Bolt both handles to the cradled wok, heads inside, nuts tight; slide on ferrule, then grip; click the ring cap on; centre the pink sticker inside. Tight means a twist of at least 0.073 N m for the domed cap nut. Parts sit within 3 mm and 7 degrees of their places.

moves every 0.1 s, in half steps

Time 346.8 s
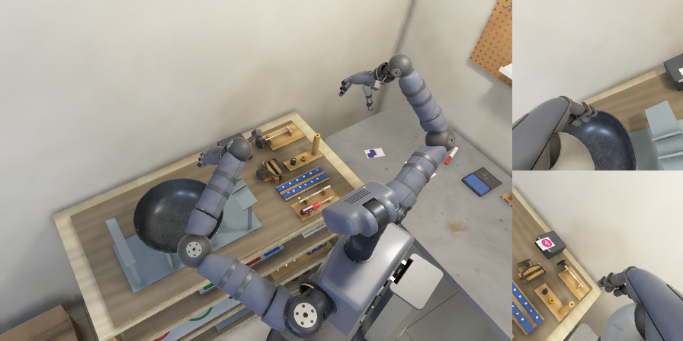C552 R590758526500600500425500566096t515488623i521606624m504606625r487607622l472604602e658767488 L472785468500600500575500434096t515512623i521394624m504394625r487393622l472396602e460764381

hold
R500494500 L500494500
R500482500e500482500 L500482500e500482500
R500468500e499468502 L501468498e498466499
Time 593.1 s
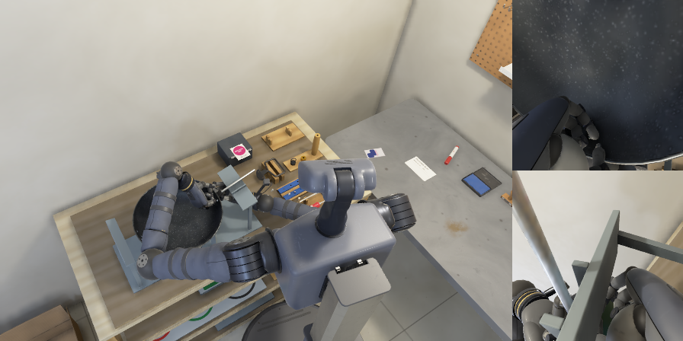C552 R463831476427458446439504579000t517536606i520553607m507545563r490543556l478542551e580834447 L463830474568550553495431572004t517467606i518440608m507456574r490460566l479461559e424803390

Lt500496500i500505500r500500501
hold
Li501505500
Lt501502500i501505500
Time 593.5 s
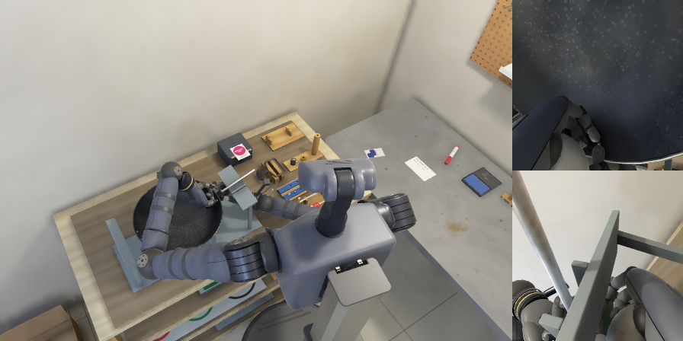C552 R463831476427458446440504580000t517536606i520553607m507545563r490543556l478542551e580834447 L463830474568550553495431572000t517464606i519444608m507456574r490460566l479461559e424803390

L503500499t500502499i500501499
Lt500499499i500502498m500500499r500499499l500500499
Lt500496498i500502498m500500497r500500497l500500498
Lt500496499l500500497
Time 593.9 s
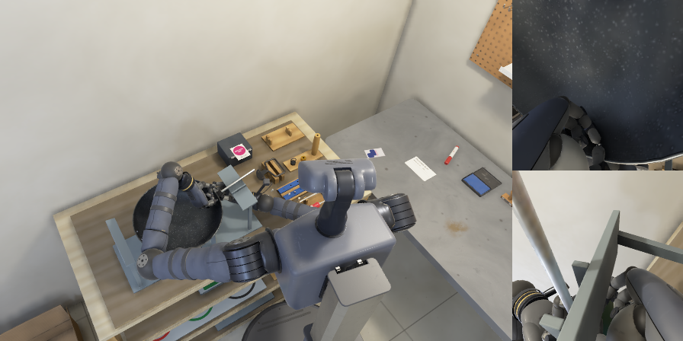C552 R463831476427458446439504579000t517536606i520553607m507545563r490543556l478542551e580834447 L463830474568550553495431572000t518465606i519446607m507456573r490460565l479461558e424803390

Li500503499m500500497r500500497
Lm500500497r500500497l501499498
L500500500515510511500i501504499m500500497
L500502500544532538500r500499498l500499498
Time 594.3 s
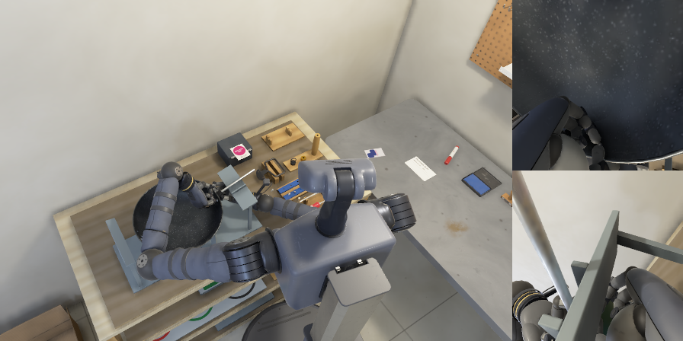C552 R462831476427458446439504580000t518536606i520553607m507545563r490543556l478542551e580834447 L463830474568550553499428569000t518465606i519446608m507456569r490460562l479460555e423803389

L500504500570548558500
L500502500579554564500
L500502500578554566500
L500502500580554567500
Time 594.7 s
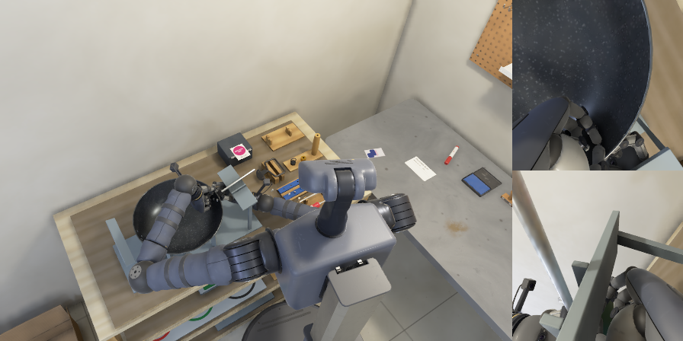C552 R463831476427458446439504579000t518536606i520553607m507545563r490543556l478542551e580834447 L463830474566551556553416513000t518465606i520447608m507456568r490459560l478460554e420799376

L500502500580554565500
L499502502580554565500e491466422
L500500500564544553500
L503502497533524528500
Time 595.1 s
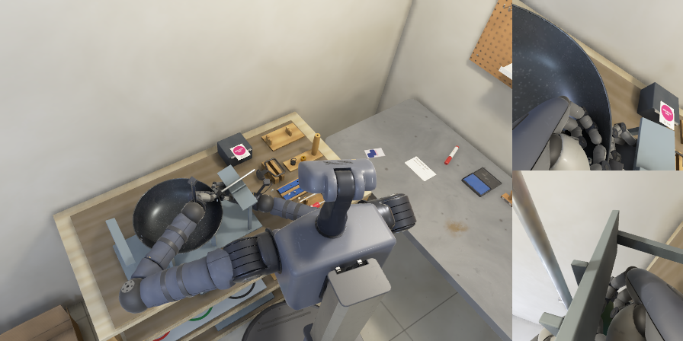C552 R463831476427458446439504579000t518536606i520553607m507545563r490543556l478542551e581834447 L462830475565549558576458450000t519465606i520447607m507456568r490459560l478460554e418793361

L503502499
hold
hold
hold
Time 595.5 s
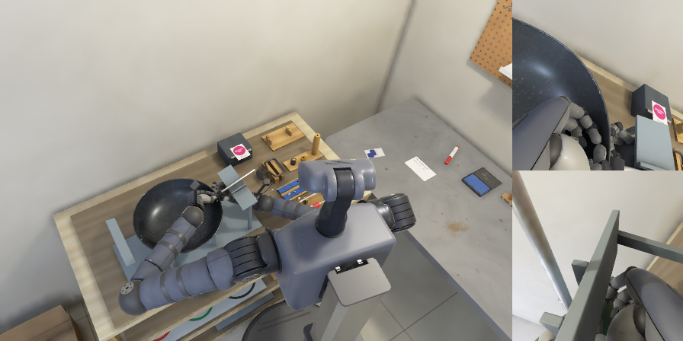C552 R463831476427458446439504579000t518536606i520553607m507545563r490543556l478542551e581834447 L462830475565549559576464446000t519465607i520447607m507456568r490459560l478460554e418792360

L501502498473480477500t499498499i500501500
L499502497445462456500t500499500i500501500
L501500498434454446500t500501500i500499500
L503500497431452443500t500503500i500497500
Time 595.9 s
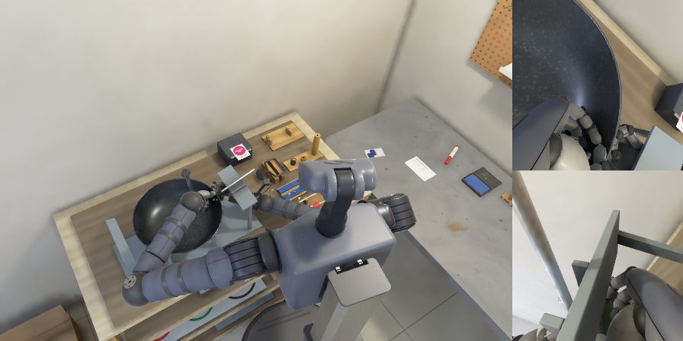C552 R462831476427458446439504580000t518536607i520553607m507545563r490543556l478542551e580834447 L462830474565550558567427487000t519466607i520447607m507456568r490459560l478460554e419796367

L503498497428452441500t500504500i500496500
L501496498428452441500i499496500
L500496500430452442500t499500500i499496500m500500502r500500502l500500502
L502496501432454445500t499498500i499496500m500500504
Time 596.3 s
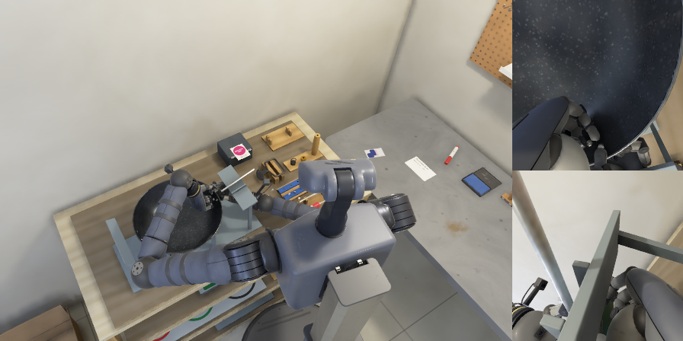C552 R462831476427458446439504580000t518536607i520553607m507545563r490543556l478542551e580834447 L463830474567551555524416548004t519468607i519441607m507456569r490459561l478460555e421801382

L503498503454470462500m500500505r500501503
L503500503478486481500r500500502l500500502
L504502502492494494500r500500502
Lr500500502l500500502
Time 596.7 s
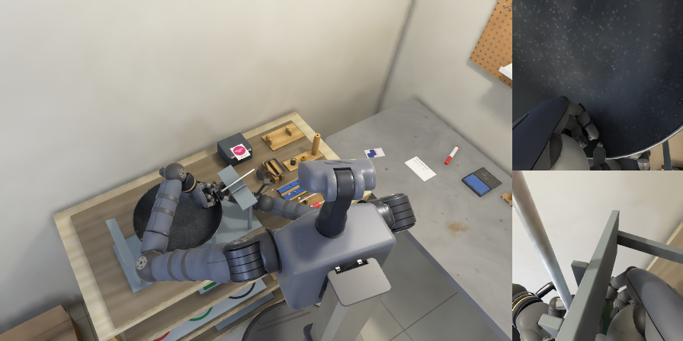C552 R463831476427458446440504580000t518536607i520553607m507545563r490543556l478542551e580834447 L463830474568550554507423563004t518467606i518439607m507456573r490460564l478460557e423803388

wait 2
Lt499496500i500504500m499500501r500500501l501501501
Ll501501501
Lt500496500i500504500
Lt500502500i500505500
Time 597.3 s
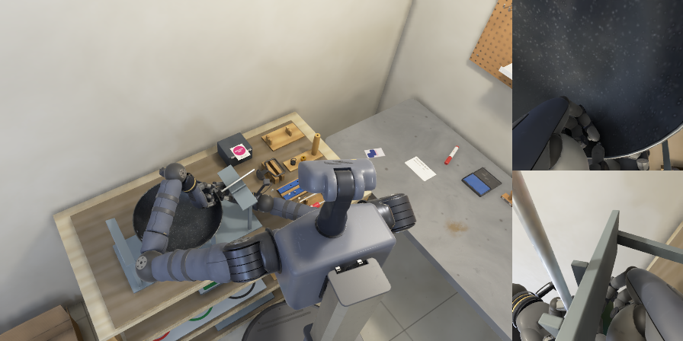C552 R463831476427458446439504579000t518536607i520553607m507545563r490543556l478542551e580834447 L463830474567550554507423563000t517464606i518443608m506456574r490460566l479461559e423803388

hold
Li500505500
Lt501500500i500501499
Lt501497499i501502498m500500499r500500498l500500499
Lt501496499m500500497r500500497l500500497
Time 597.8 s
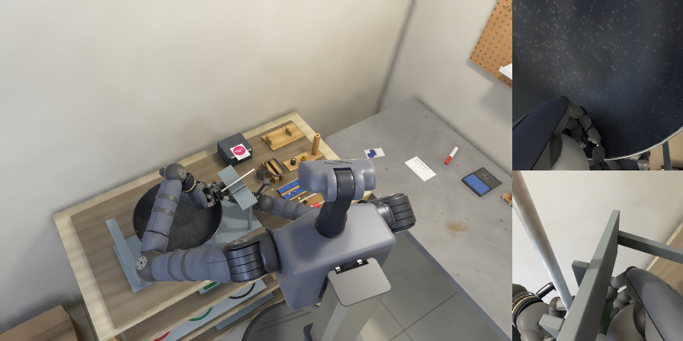C552 R462831476427458446439504579000t518536607i520553607m507545563r490543556l478542551e580834447 L463830474568551554507423563000t518465606i519446607m506456573r490460565l479461559e423803388

Lt500496499i500503499
Lm500500497r500500497l500500497
Lm500500497l500499498
L502500501517510512500m500500497r500499498
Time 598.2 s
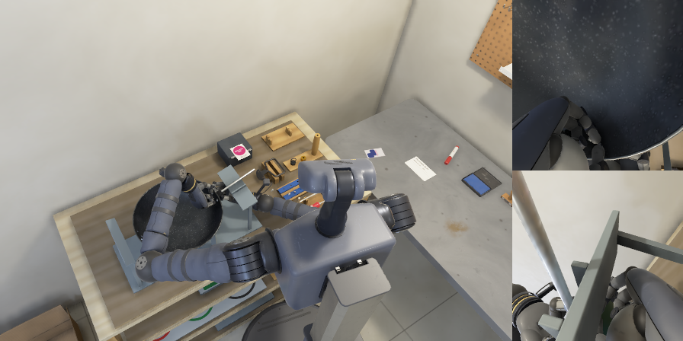C552 R463831476427458446439504580000t518536606i520553607m507545563r490543556l478542551e580834447 L463830474567550554509422562000t517464606i519446608m506456569r490460562l478460555e423803388

L500502500543530535500r500499498l500499499e487486466
L500502500562544552500
L501502498569548557500
L501502498570548558500t500496498i501504498m500500499
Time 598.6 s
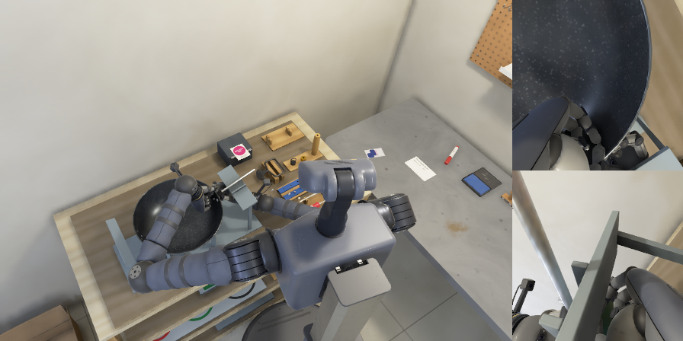C552 R463831476427458446439504579000t518536606i520553607m507545563r490543556l478542551e581834447 L463830474566551556553416513000t518465606i519446608m506456568r490459560l478459554e420800378

L500502500569548557500
L499502502569548557500
L497502501570546558500
L501502498555536544500
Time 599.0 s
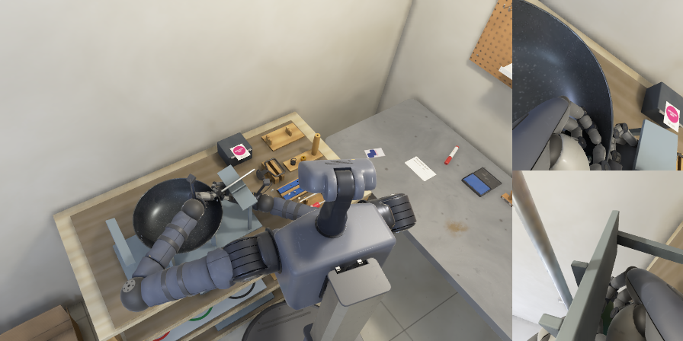C552 R463831476427458446439504579000t517536607i520553607m507545563r490543556l478542551e580834447 L462830475564549559576453455000t519465606i519447607m506456567r490459560l478459554e419795363

L503502497526518520500e498486479
L503502499506506505500
hold
L502502501
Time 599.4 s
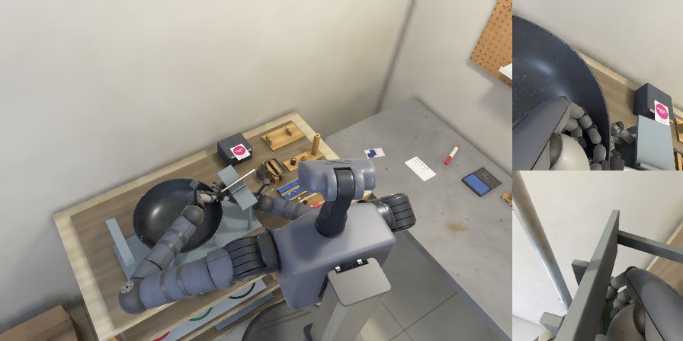C552 R463831476427458446439504579000t518535607i520553607m507545563r490543556l478542551e581834447 L462830475565549558576461448000t519465606i519447607m506456567r490459560l478459554e418792360

hold
L501502498486488487500t499498499i500502500
L501502498462472468500t501500500i500501500
L501500498443460452500t500502500i500498500
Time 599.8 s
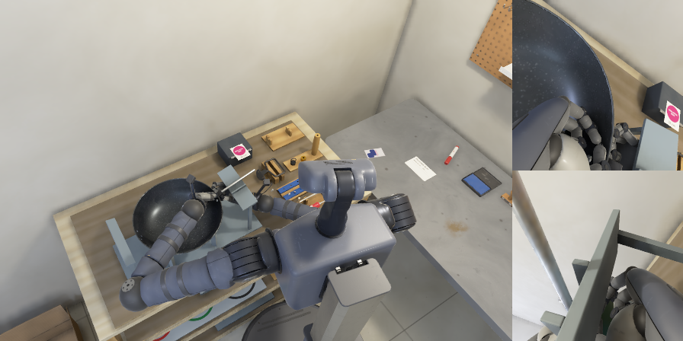C552 R463831476427458446439504579000t518536607i520553607m507545563r490543556l478542551e581834447 L462830474565549558574441467000t519465607i519447607m506456567r490459560l478459554e418794363

L501500498432454445500t500503500i500497500
L503498499430452442500t500504500i500496500
L503496499430452442500t499502500i499495500m500500502r500500501l500500501
L501496498430452442500
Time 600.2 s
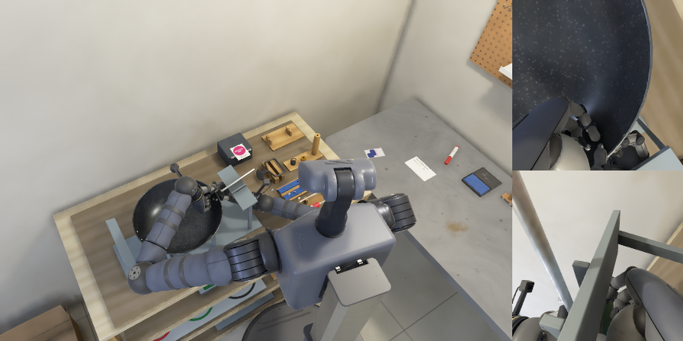C552 R462830476427458446439504579000t518536607i520553607m507545563r490543556l478542551e580834447 L463830474566550556542414528005t519469606i519442607m506456568r490459561l478459555e420799377

L501496498430452442500t499499500m500500503r500500502l500500502
L502496501442462454500t500498500r500500502
L505500504466480474500t500499500i500499501m500500502l500500502
L505502502487492490500m500500502r500500502
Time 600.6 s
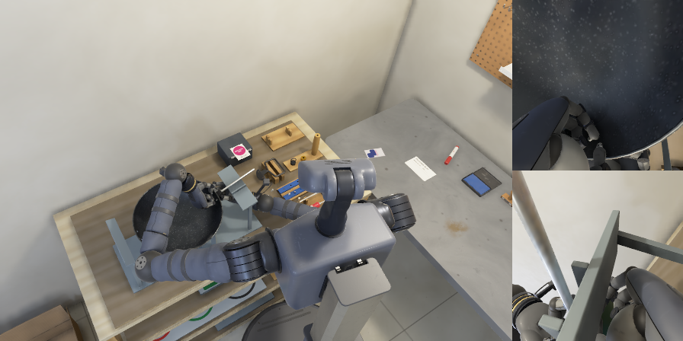C552 R462831476427458447440504580000t518536607i520553607m507545563r490543556l478542551e580834447 L463830474568550553508423563004t518467606i518440608m506456571r490459563l478460557e423802388

Lt499500500m500500502
Lt499500500m500500502r500500502l500500501
L500500500500500500500m500500502r500501502l501501502
hold
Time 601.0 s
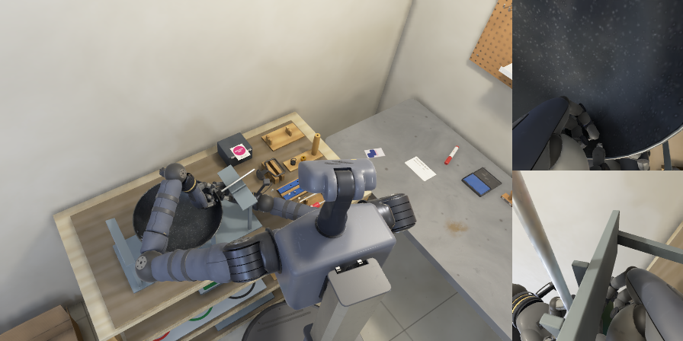C552 R463831476427458446439504580000t518536607i520553607m507545563r490543556l478542551e580834447 L463830474568550554507423563004t517467606i518439608m506457573r490460565l479460559e423803388

hold
Lt500495501i500505500m500500501
hold
Lt500498500i500505500
Lt500503500i500505500
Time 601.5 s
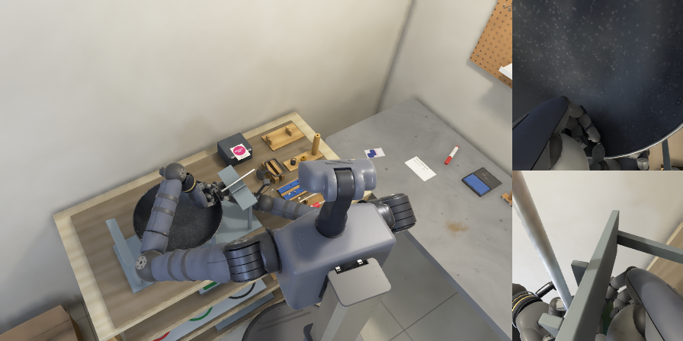C552 R463831476427458446439504579000t518536607i520553607m507545563r490543556l478542551e580834447 L463830474568550554507423563000t517464607i519444608m506457574r490460566l479461559e423803388

Lt500502499i500501499
Lt501499499i501502498m500500499
Lt501497498i501502498m500500497r500499498l500500498
Lr500500497
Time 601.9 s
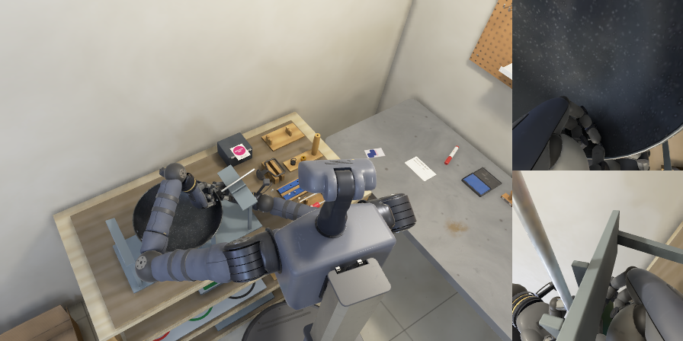C552 R463831476427458446439504579000t518536607i520553607m507545563r490543556l478542551e580834447 L463830474568550554507423563000t518465605i519446607m506457572r490460565l479460558e423803388

Lt500497499i500503499m500500497l500500497
Lm500500497r500500497
Lt500497499m500500497l500500498
Lt500496499l500499498
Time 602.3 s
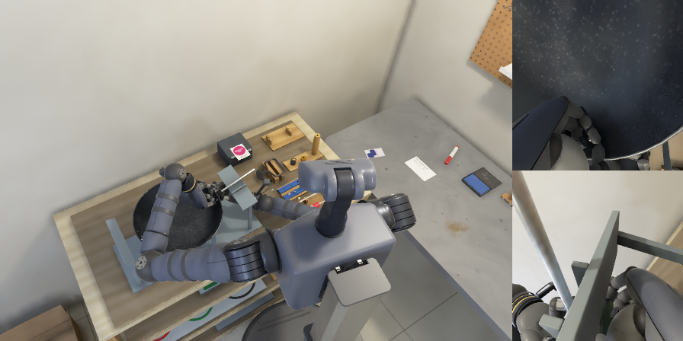C552 R463831476427458446439504580000t518536607i520553607m507545563r490543556l478542551e580834447 L463830474568550554507423563000t518465606i519447607m506457568r491460561l479460556e423803388

Lr499499498
hold
L500502500514510513500
L500502500543530535500
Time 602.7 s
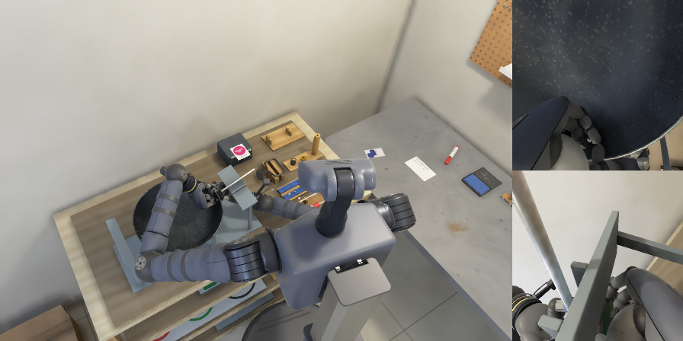C552 R463831476427458446439504579000t518536606i520553607m507545563r490543556l478542551e580834447 L463830474567551554517419556000t517464606i519448606m506457568r490459560l478459554e423802387

L501502498563544550500
L501502498569548557500m500499499e481478435
L501502498570548558500t500496498i500502500
L500502500570548558500
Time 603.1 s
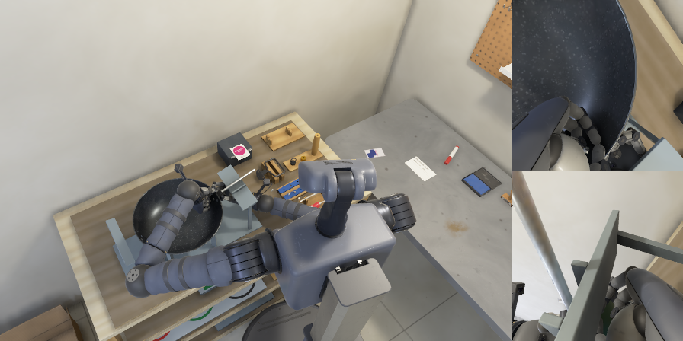C552 R463831476427458446439504579000t517536607i520553607m507545563r490543556l478542551e581834447 L462830475565550557562422498000t518464606i519448606m506456567r490459560l478459554e419798374

L500502500570548558500
L500502500570548558500
Rt503506497i500497499 L503502499555538544500
L503502497528518521500
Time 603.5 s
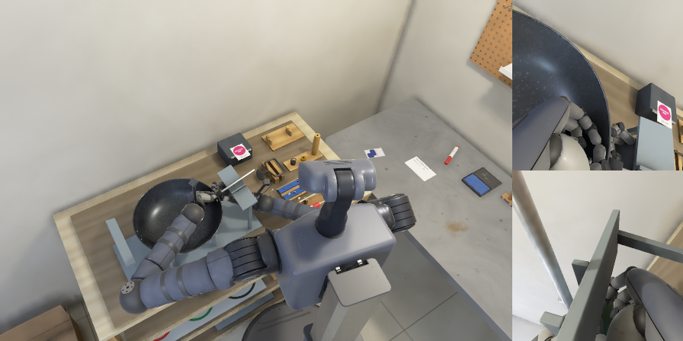C552 R463831475427458446439504579000t517536606i519553607m507545563r490543556l478542551e580834447 L462830475565549558576459450000t519464607i519448606m506456567r490459560l478459554e418793361

hold
L503504499500500500500
hold
hold
L501502498474482480500t499498499i500501500
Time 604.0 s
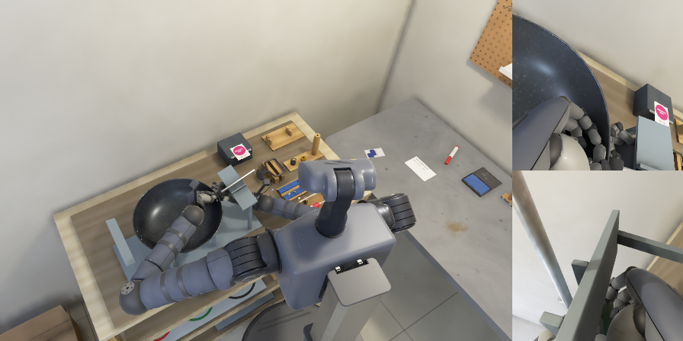C552 R463831476427458446439504579000t517536606i519553608m507545563r490543556l478542551e581834447 L462830475565549559576461449000t519464607i519448606m506456567r490459560l478459554e419793360

L501502498447464456500t500499500i500501500
L502500496434456446500t500502500i500498500e501518562
L502500496431454445500t500503500i499496500
L503498499431452443500t500505500i499495500
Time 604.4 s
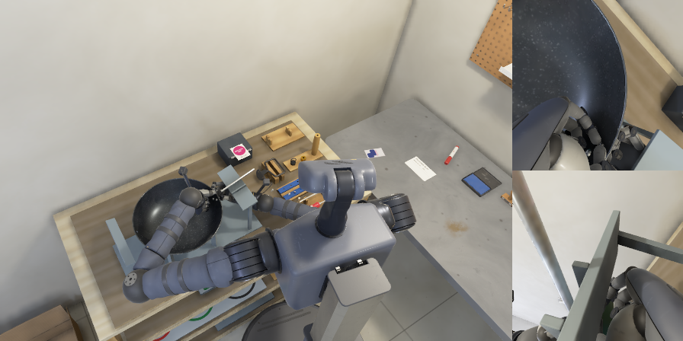C552 R462830476427458447440504580000t518536606i519553608m507545563r490543556l478542551e580834447 L462830474565550557563422497000t519466607i519447606m506456567r490459560l478459554e419797372

L503496499431452443500
L503496499430452442500t499500500i499496501m500500502r500500502l500500502
L502496501432456445500i499496501m500501505r500501503l501501503
L504498502456470462500l501502503
